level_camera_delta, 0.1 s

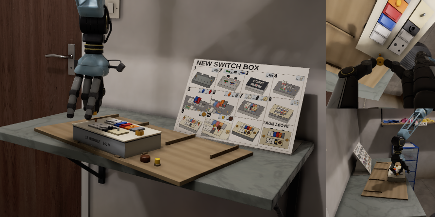R -217 263 1243, -1 100 -2, -23 -2 -97, 18, tips 0 -23 175, 30 103 173, 0 18 177, -30 96 176. Camera 374, 1 20 98, 100 -4 0

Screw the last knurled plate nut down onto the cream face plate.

R499501501500500500485t500508498i500505496m500488495r500500500
